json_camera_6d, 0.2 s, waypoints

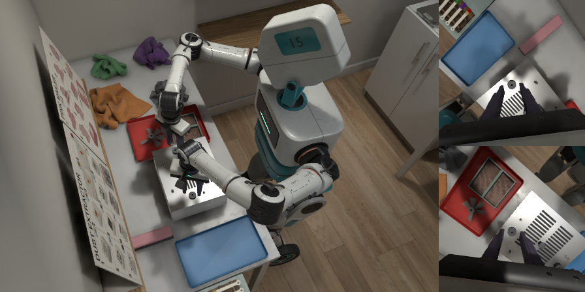R -170 -4 1451, -3 56 83, 78 53 -33, 43. L -97 160 1344, -3 55 83, -98 -17 8, 42. Base. Camera 1386, 3 -55 -84
{"right": {"position": [-0.170, -0.004, 1.451], "rotation": [0.623, -0.641, 0.449, 0.782, 0.530, -0.329], "gripper": 0.043}, "left": {"position": [-0.097, 0.160, 1.344], "rotation": [-0.187, 0.814, -0.550, -0.982, -0.172, 0.080], "gripper": 0.042}, "base": [0.000, 0.000, 0.000]}

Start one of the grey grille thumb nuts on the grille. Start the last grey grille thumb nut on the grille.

{"right": {"position": [-0.170, -0.003, 1.449], "rotation": [0.623, -0.640, 0.450, 0.781, 0.533, -0.325], "gripper": 0.043}, "left": {"position": [-0.097, 0.160, 1.344], "rotation": [-0.188, 0.816, -0.547, -0.982, -0.174, 0.078], "gripper": 0.042}, "base": [0.000, 0.000, 0.000]}
